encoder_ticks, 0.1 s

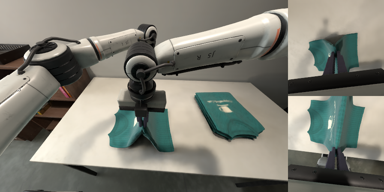R joints 113 9 -100 107 -73 78 95, 348 24 230, 5 0 -100, 0 -100 0, 7. L joints 97 2 -91 50 -82 96 -132, 560 25 228, -5 0 -100, 1 -100 0, 9. Torso joints 402. Base. Camera 152 6 574, 71 5 -70, 7 -100 0
3339,2150,906,3269,1223,2934,3125,7,3150,2076,1017,2619,1113,3142,551,9,402,0,0,2048

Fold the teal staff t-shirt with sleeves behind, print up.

3363,2155,934,3254,1257,2965,3110,7,3178,2066,1029,2597,1125,3171,543,7,402,0,0,2048
